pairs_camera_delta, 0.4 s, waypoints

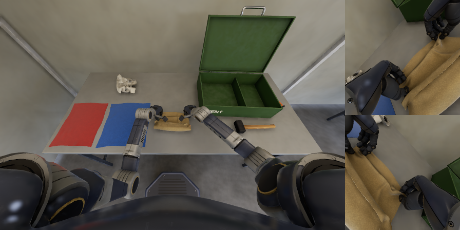R 103 11 815, -1 50 86, -29 -83 48, 0, tips 16 50 120, 22 62 125, 4 58 124, -12 57 121, -28 59 109. L -92 14 811, 2 50 86, -30 83 -48, 17, tips 15 -29 125, 21 -61 125, 4 -60 125, -13 -55 122, -28 -60 110. Base. Head 0 57. Camera 704, 0 -54 -84

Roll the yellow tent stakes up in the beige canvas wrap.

R: position x=+0 y=+0 z=+1 rotation rx=-0.1 ry=+0.0 rz=+0.0 thumb thumb_x=+2 thumb_y=+15 thumb_z=-7 index index_x=-1 index_y=-15 index_z=-5 middle middle_x=+0 middle_y=-2 middle_z=-1 ring ring_x=+0 ring_y=+0 ring_z=+0 little little_x=+0 little_y=+0 little_z=+0 | L: position x=-2 y=+6 z=+1 rotation rx=+0.4 ry=+0.0 rz=+0.0 grip=-15 thumb thumb_x=+0 thumb_y=-9 thumb_z=+0 index index_x=+0 index_y=+8 index_z=+0 middle middle_x=+0 middle_y=+6 middle_z=+0 ring ring_x=+0 ring_y=+7 ring_z=+0 little little_x=+0 little_y=+10 little_z=+0 | base forward=+0 left=+0 turn_left=+0.0 | head pan=+0.2 tilt=-0.1
